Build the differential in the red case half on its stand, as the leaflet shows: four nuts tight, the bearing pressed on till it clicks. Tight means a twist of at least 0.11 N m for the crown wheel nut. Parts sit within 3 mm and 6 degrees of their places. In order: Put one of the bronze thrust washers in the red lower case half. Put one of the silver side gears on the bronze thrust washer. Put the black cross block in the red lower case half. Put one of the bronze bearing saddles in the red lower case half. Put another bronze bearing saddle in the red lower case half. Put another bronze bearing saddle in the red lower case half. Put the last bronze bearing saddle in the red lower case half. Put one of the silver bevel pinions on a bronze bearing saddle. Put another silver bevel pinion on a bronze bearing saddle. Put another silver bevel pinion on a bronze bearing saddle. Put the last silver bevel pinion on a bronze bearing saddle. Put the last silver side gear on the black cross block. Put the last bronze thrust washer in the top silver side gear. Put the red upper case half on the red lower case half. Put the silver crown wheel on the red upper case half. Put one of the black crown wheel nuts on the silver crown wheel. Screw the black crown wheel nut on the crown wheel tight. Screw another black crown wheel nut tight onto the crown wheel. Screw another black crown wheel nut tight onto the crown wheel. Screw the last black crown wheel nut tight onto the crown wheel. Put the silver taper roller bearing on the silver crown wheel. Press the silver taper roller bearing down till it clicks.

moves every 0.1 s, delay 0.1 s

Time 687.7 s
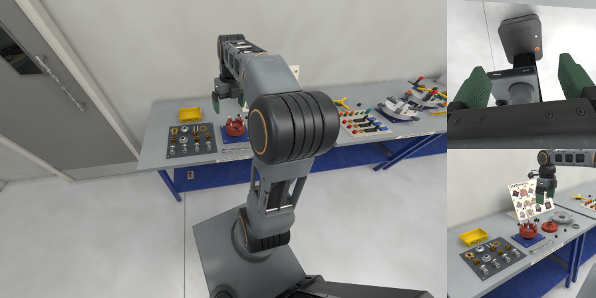C551 R507587371500600499592500539094e525536289

hold
B504500496
B514500484
B526499468
R500501503 B538498453
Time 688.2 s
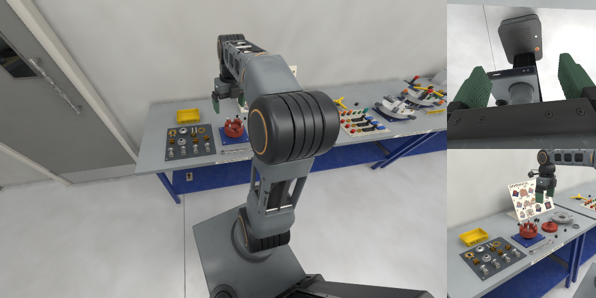C551 R507586371500600499592500539094e524536290

B548497442
R501501502 B554497436
B557496433
B557496433
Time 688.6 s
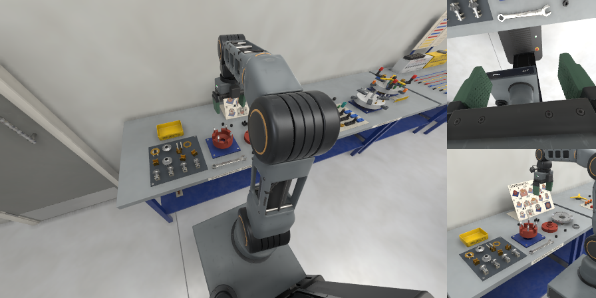C551 R507587371500600499592500539094e525536286

B554497437
B548498446
R500499499 B539498455
B527499469
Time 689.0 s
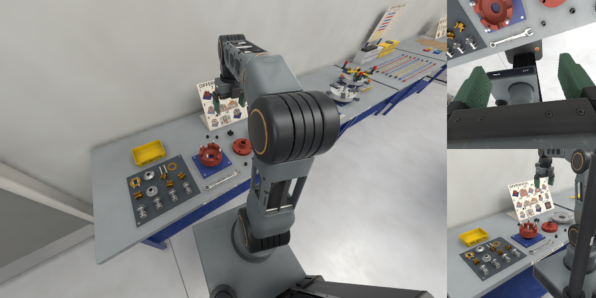C551 R507587371500600499592500539094e525536286

R500499498 B513499486
hold
hold
hold
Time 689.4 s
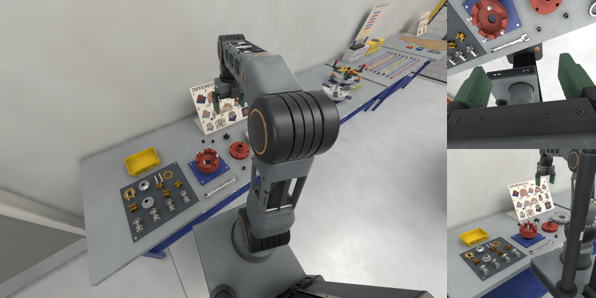C551 R507587371500600499592500539094e525536289

hold
hold
B500500500
R497502499500498500500
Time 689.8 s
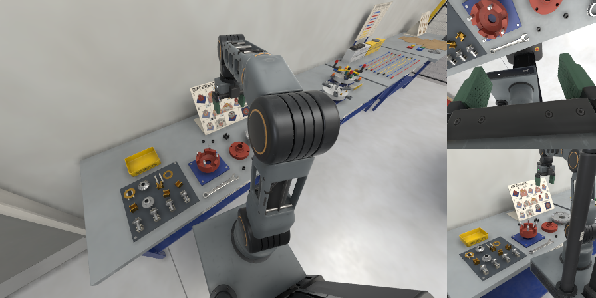C551 R507587371500600499592500539094e525536289

R492506498500495500500
R480517494500488500500
R467530491500481500500
R454539488500474500500
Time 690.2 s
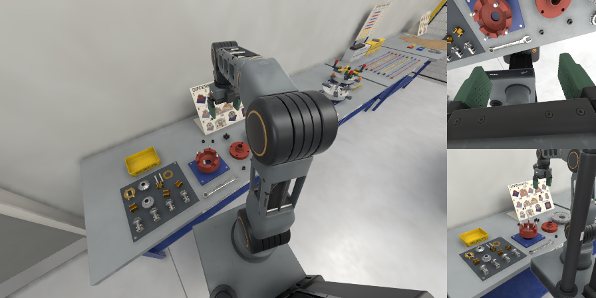C551 R502591370500600499588500547094e524536289

R446543485500469500500
R443545483500467500500
R442545483501466501500
R441545483500465501500
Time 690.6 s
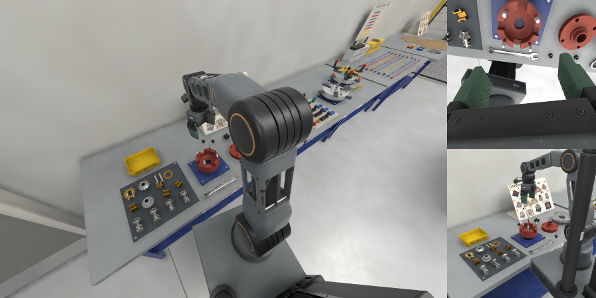C551 R477612362501600499553500585094e518538292

R441545483500465501500
R441546483500465501500
R442545483500466501500
R445545484500468501500
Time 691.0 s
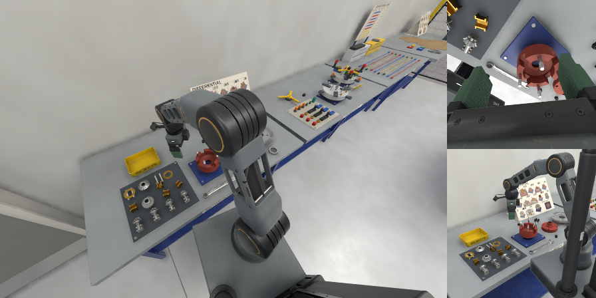C551 R454629355501600500509500600094e505543299

R450545486501471501500
R462545490501478501500
R476543493500486501500
R488537497500493501500
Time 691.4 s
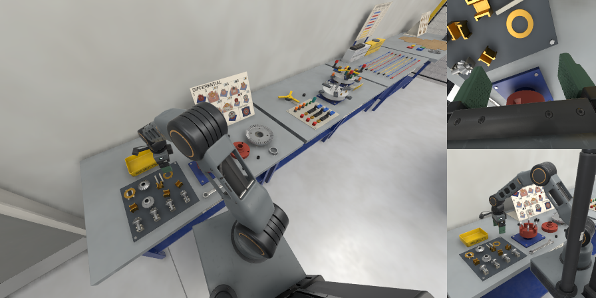C551 R432652349501600500464500593094e488554305

R496530500
R499519501
R500509501500500500500
hold
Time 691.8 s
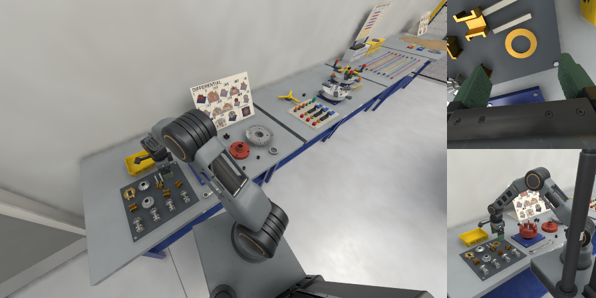C551 R430663348500600500460500592094e482560308

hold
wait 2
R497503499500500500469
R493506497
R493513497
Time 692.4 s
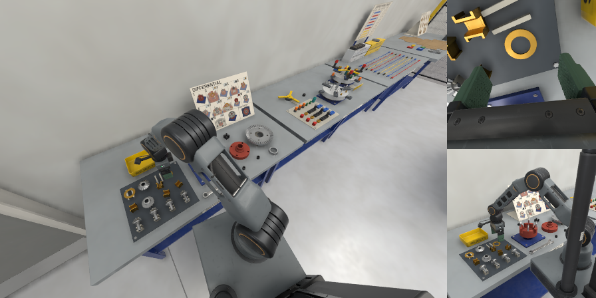C551 R430663348500600500460500592094e481561308

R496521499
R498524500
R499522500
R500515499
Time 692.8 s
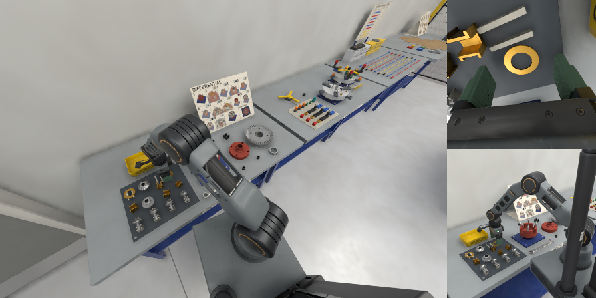C551 R427672348501600500460500592078e478566310

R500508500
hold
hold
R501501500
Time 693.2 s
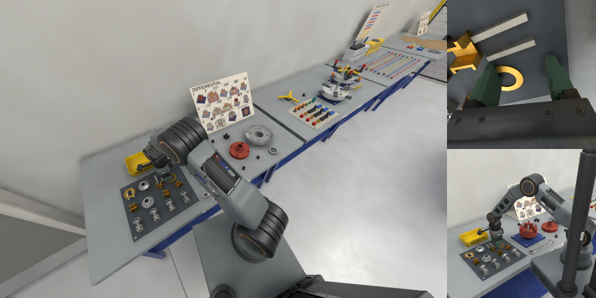C551 R427676348500600500460500592063e476568311

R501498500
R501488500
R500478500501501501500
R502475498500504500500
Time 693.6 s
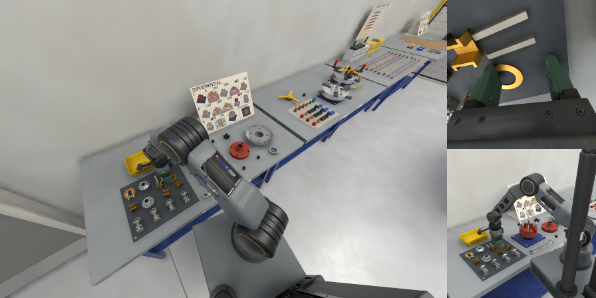C551 R428673347500600500460500592063e477567310

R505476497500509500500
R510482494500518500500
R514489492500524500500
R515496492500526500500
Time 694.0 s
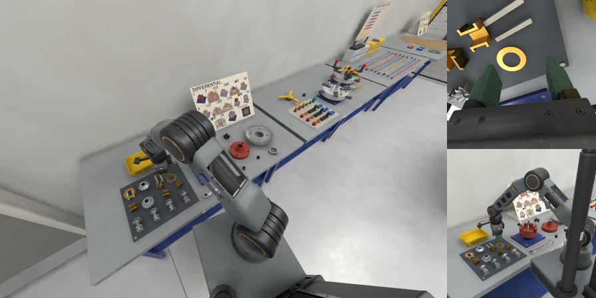C551 R430664346500600500475500597063e482560307

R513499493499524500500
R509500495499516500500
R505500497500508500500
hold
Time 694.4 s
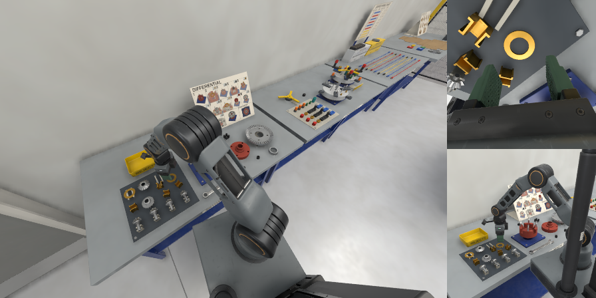C551 R435662343500600500508500600063e485556305

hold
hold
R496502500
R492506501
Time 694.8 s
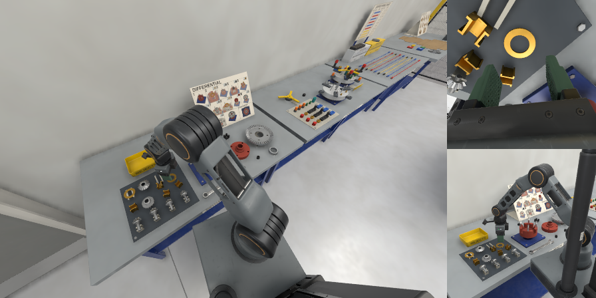C551 R436663342500600500511500599063e485556305

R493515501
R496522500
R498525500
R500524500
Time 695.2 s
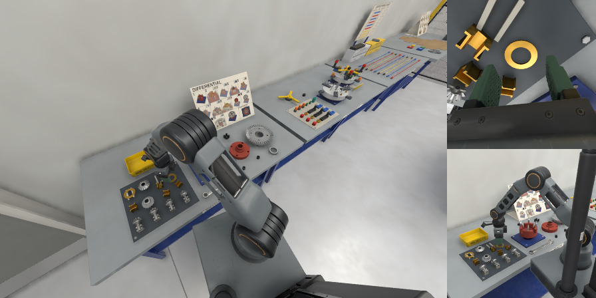C551 R433669343500600500511500599063e482560307

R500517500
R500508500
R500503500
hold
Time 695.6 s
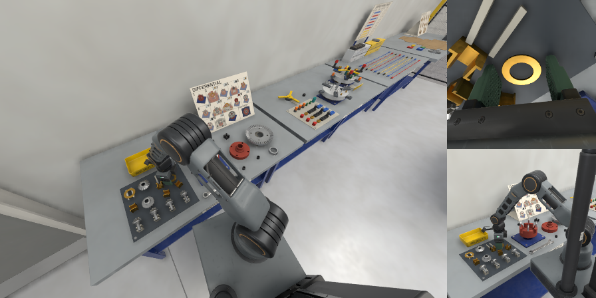C551 R433676343500600500511500599063e479564309

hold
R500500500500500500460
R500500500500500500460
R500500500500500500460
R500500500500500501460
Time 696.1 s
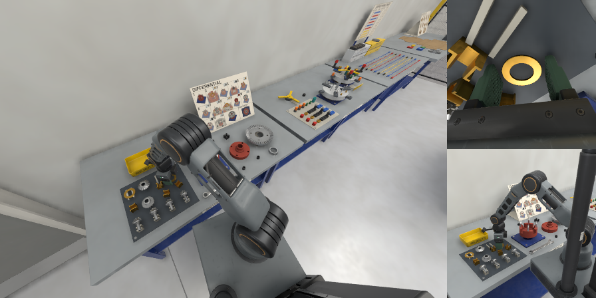C551 R433676343500600500511500599056e479564309

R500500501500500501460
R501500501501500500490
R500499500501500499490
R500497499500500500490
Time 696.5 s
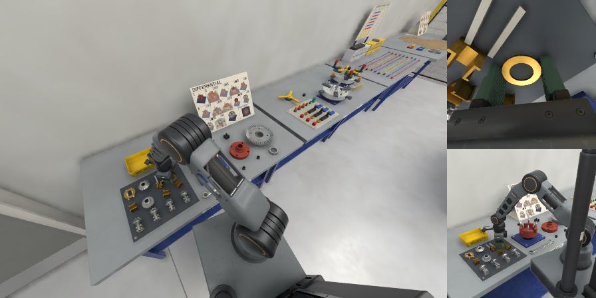C551 R433676343500600500511500599051e479564309

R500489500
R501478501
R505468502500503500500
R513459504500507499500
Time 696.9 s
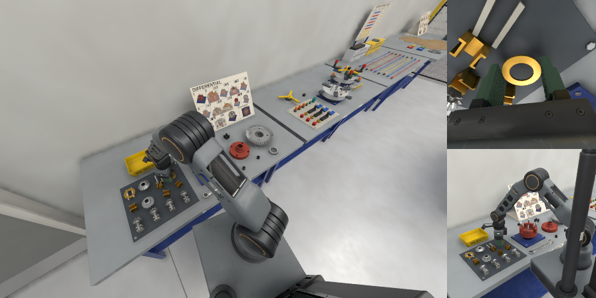C551 R433671343500600500511500599051e481561307

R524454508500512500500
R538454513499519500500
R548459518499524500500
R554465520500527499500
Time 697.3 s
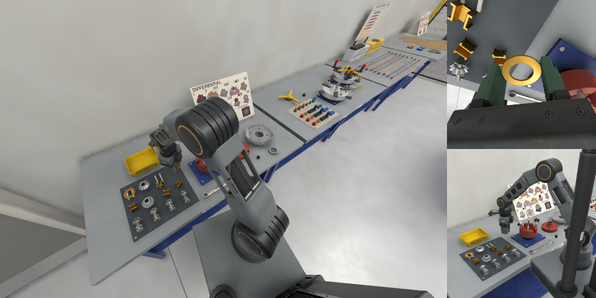C551 R443652346499600500529500596051e493549303

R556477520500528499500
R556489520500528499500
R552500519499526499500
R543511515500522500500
